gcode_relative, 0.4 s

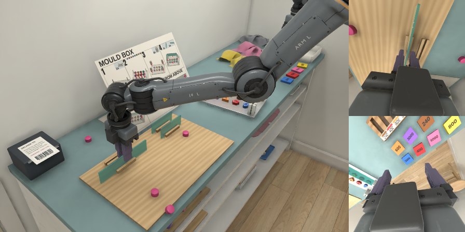R 619 -169 197, 0 0 -100, 0 -100 0, 94. L 280 741 55, 0 -1 -100, 87 49 0, 18. Base. Camera -388 844 655, 76 -31 -57, -37 -93 1

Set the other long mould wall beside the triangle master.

T2 G91 G1 X-0.9 Y1.5 Z-7.6
